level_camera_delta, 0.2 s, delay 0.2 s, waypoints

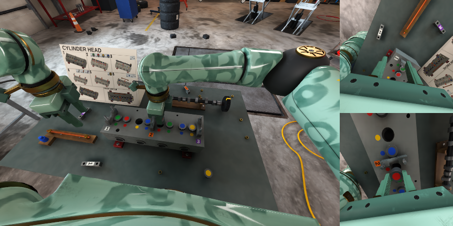R -37 374 254, 0 100 0, 15 0 99, 32. L -301 311 216, 0 100 0, -20 0 98, 50. Base. Camera 528, 0 80 59, 100 0 0

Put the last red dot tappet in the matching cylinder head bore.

R501509500501500501468 L500500500500501500500 B500500499
